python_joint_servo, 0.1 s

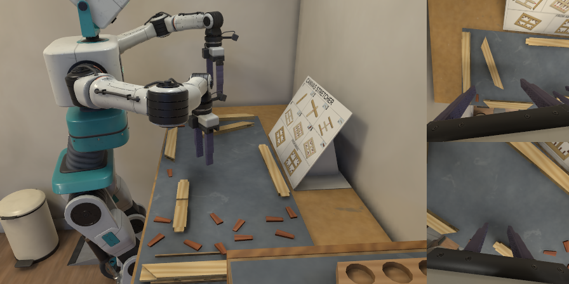R joints 94 56 -101 124 -92 82 51, 373 -221 84, 0 1 -100, 27 -96 -1, 54. L joints 107 20 -93 80 105 -96 60, 500 80 230, 0 0 -100, 0 -100 0, 128. Torso joints 366. Base. Camera 162 -1144 613, 23 86 -45, 96 -27 -3
right.servo_j([1.647, 0.986, -1.756, 2.157, -1.604, 1.438, 0.892])
right.gripper.move(0.054)
left.servo_j([1.861, 0.353, -1.620, 1.401, 1.831, -1.667, 1.054])
left.gripper.move(0.128)
torso.move(0.366)
base.move(0.000, 0.000, 0.000)

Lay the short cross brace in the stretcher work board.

right.servo_j([1.638, 1.135, -1.770, 2.269, -1.640, 1.447, 0.544])
